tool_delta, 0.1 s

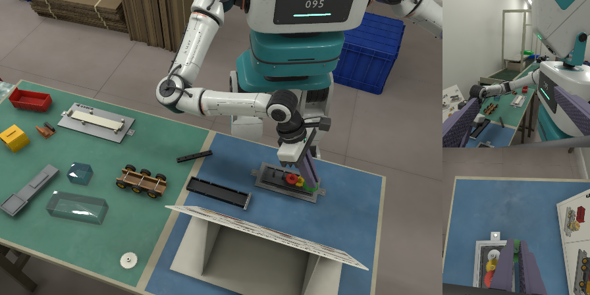R 250 877 562, 41 89 -22, -47 -1 -88, 9. L 500 500 782, -100 9 3, 1 -20 98, 128. Camera 982, 0 79 61, 100 -1 0

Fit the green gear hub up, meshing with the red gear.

R454490480504499493491 L500500500500500500500
